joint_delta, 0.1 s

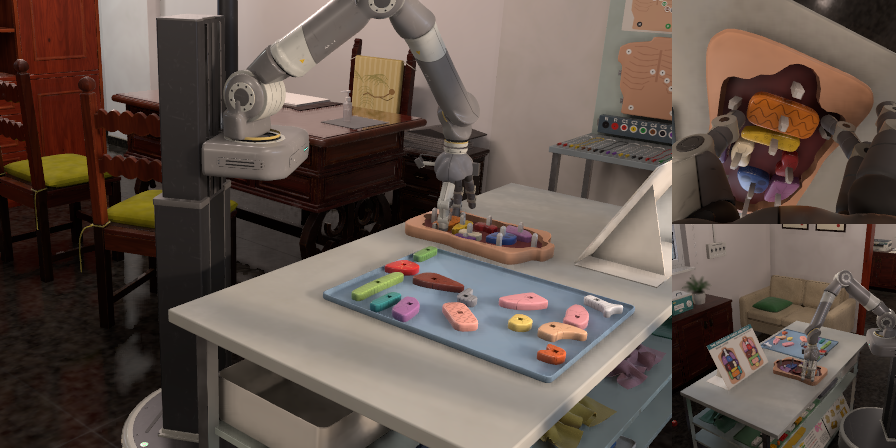R joints 13 45 38 111 -56 46 -37, 541 158 859, 1 0 -100, 20 98 0, 105, tips 0 -66 176, 30 119 161, 0 63 178, -30 120 161. Torso joints 784. Base. Camera 596 -1759 1450, -17 93 -31, 98 19 4

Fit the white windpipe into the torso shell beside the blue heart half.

R503494505501504505494501t500501500i500505496m500501500r500503497 B500500500
